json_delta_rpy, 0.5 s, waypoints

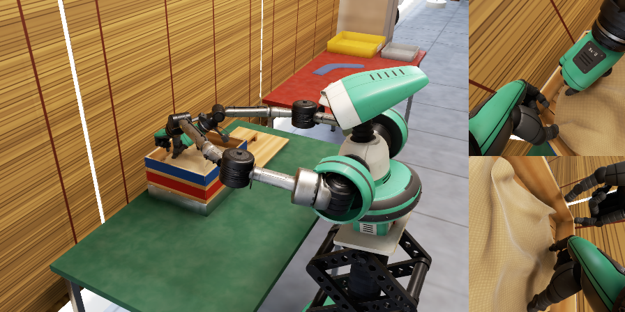R 754 -10 145, 45 -20 -87, 40 92 0, 72, tips 15 -12 123, 15 105 124, 6 43 74, -10 40 66, -22 39 59. L 737 107 212, 8 -3 -100, -90 42 -8, 22, tips 15 -21 124, 15 -73 125, 6 -43 74, -10 -40 66, -22 -39 60. Base. Camera -245 1289 1095, 44 -74 -51, -86 -51 -1

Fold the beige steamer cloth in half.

{"right": {"position": {"x": -0.5, "y": 0.5, "z": -5.6}, "rotation": {"roll": 0.0, "pitch": -0.1, "yaw": 0.1}, "thumb": {"thumb_x": 0.1, "thumb_y": -0.2, "thumb_z": -0.4}, "index": {"index_x": 0.1, "index_y": 0.4, "index_z": -0.1}, "middle": {"middle_x": 0.0, "middle_y": 0.0, "middle_z": 0.1}, "ring": {"ring_x": 0.1, "ring_y": 0.2, "ring_z": -0.7}, "little": {"little_x": 0.1, "little_y": 0.4, "little_z": -0.2}}, "left": {"position": {"x": -0.1, "y": 0.0, "z": 0.1}, "thumb": {"thumb_x": 0.0, "thumb_y": 0.4, "thumb_z": -0.3}, "index": {"index_x": -0.6, "index_y": -0.5, "index_z": 0.1}, "middle": {"middle_x": 0.0, "middle_y": -0.1, "middle_z": 0.2}, "ring": {"ring_x": 0.0, "ring_y": 0.1, "ring_z": 0.0}, "little": {"little_x": 0.2, "little_y": 0.0, "little_z": 0.1}}}
